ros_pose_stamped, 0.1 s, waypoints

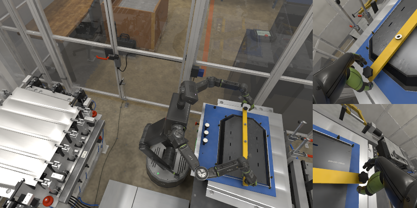R 621 -349 280, -1 -1 -100, 91 -41 -1, 59, tips 15 10 125, 24 84 126, 6 84 126, -10 40 66, -21 39 59. L 618 363 280, -1 1 -100, -94 33 1, 60, tips 15 -10 124, 24 -84 126, 6 -84 126, -10 -40 66, -21 -39 59. Base. Camera 58 -1062 1865, -13 61 -78, 97 25 3
right_pose: {position: {x: 0.6213, y: -0.3487, z: 0.2800}, orientation: {x: 0.838, y: 0.545, z: -0.010, w: 0.001}}
right_gripper: {position: 0.0593}
right_thumb: {thumb_x: 0.0145, thumb_y: 0.0097, thumb_z: 0.1246}
right_index: {index_x: 0.0237, index_y: 0.0839, index_z: 0.1258}
right_middle: {middle_x: 0.0059, middle_y: 0.0841, middle_z: 0.1258}
right_ring: {ring_x: -0.0098, ring_y: 0.0404, ring_z: 0.0657}
right_little: {little_x: -0.0211, little_y: 0.0390, little_z: 0.0594}
left_pose: {position: {x: 0.6178, y: 0.3629, z: 0.2796}, orientation: {x: 0.578, y: -0.816, z: -0.005, w: 0.002}}
left_gripper: {position: 0.0597}
left_thumb: {thumb_x: 0.0152, thumb_y: -0.0095, thumb_z: 0.1242}
left_index: {index_x: 0.0241, index_y: -0.0841, index_z: 0.1255}
left_middle: {middle_x: 0.0059, middle_y: -0.0844, middle_z: 0.1255}
left_ring: {ring_x: -0.0101, ring_y: -0.0401, ring_z: 0.0659}
left_little: {little_x: -0.0212, little_y: -0.0391, little_z: 0.0594}
base: {forward: 0.0000, left: 0.0000, turn_left: 0.000}

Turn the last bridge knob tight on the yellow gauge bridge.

right_pose: {position: {x: 0.6207, y: -0.3507, z: 0.2807}, orientation: {x: 0.839, y: 0.545, z: -0.006, w: 0.000}}
right_gripper: {position: 0.0595}
right_thumb: {thumb_x: 0.0146, thumb_y: 0.0094, thumb_z: 0.1247}
right_index: {index_x: 0.0236, index_y: 0.0846, index_z: 0.1257}
right_middle: {middle_x: 0.0058, middle_y: 0.0850, middle_z: 0.1257}
right_ring: {ring_x: -0.0098, ring_y: 0.0404, ring_z: 0.0651}
right_little: {little_x: -0.0213, little_y: 0.0394, little_z: 0.0591}
left_pose: {position: {x: 0.6179, y: 0.3631, z: 0.2795}, orientation: {x: 0.579, y: -0.815, z: -0.003, w: 0.002}}
left_gripper: {position: 0.0600}
left_thumb: {thumb_x: 0.0152, thumb_y: -0.0084, thumb_z: 0.1242}
left_index: {index_x: 0.0239, index_y: -0.0843, index_z: 0.1254}
left_middle: {middle_x: 0.0058, middle_y: -0.0847, middle_z: 0.1256}
left_ring: {ring_x: -0.0101, ring_y: -0.0402, ring_z: 0.0655}
left_little: {little_x: -0.0213, little_y: -0.0395, little_z: 0.0590}
base: {forward: -0.0005, left: -0.0001, turn_left: 0.001}
